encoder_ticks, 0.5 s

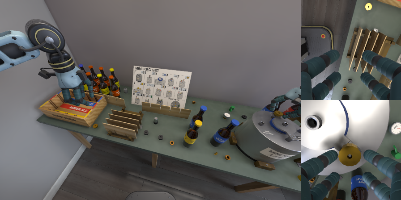R joints 102 60 -117 28 -73 88 116, 470 -652 953, 0 0 -100, 87 50 0, 35, tips 19 -26 131, 19 25 131, -19 25 131, -19 -25 131. L joints 122 60 -104 107 -71 99 46, 439 262 1072, 0 0 -100, 100 0 0, 30, tips 18 23 131, 19 -23 131, -19 -23 131, -19 23 131. Torso joints 667. Base. Head 0 45. Camera 135 -1 1370, 70 0 -71, 0 -100 0
3212,2728,720,2362,1221,3048,3367,35,19,-26,131,19,25,131,-19,25,131,-19,-25,131,3440,2733,866,3264,1241,3175,2576,30,18,23,131,19,-23,131,-19,-23,131,-19,23,131,667,0,0,2048,2047,2560

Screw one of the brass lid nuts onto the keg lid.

3219,2754,759,2449,1178,3050,2641,35,19,-26,131,19,25,131,-19,25,131,-19,-25,131,3440,2734,867,3264,1242,3175,2577,31,18,23,131,19,-23,131,-19,-23,131,-19,23,131,667,0,0,2048,2047,2560
